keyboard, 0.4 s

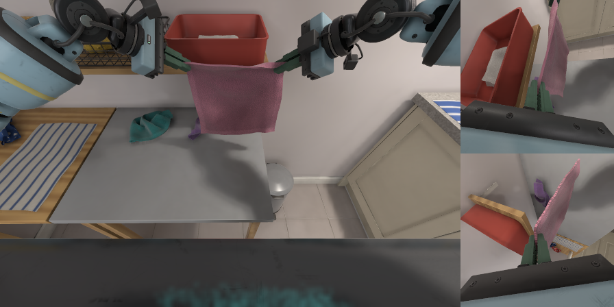R 127 223 458, -62 63 47, 2 61 -79, 4. L -115 218 458, 62 63 48, 0 60 -80, 3. Base. Head 0 52. Camera 580, 0 79 62, 100 0 0

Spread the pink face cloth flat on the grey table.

R> a1 f56 k1 x1 L> a1 f57 w1 k1
